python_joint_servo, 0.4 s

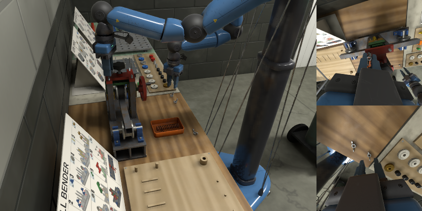R joints -2 -18 105 0 -87 -42, 318 -207 76, 0 0 -100, 70 -71 0, 28. L joints -17 47 58 0 -104 -6, 661 35 309, 0 -1 -100, -40 -92 0, 15. Torso joints 845. Base. Camera 692 954 758, -21 -80 -56, -97 24 1
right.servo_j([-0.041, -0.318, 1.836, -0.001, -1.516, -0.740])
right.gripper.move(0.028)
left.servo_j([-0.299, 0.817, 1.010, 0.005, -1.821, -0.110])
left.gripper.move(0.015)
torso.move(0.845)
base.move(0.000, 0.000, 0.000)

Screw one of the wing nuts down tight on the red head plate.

left.servo_j([-0.300, 0.816, 0.992, 0.005, -1.802, -0.110])
left.gripper.move(0.000)
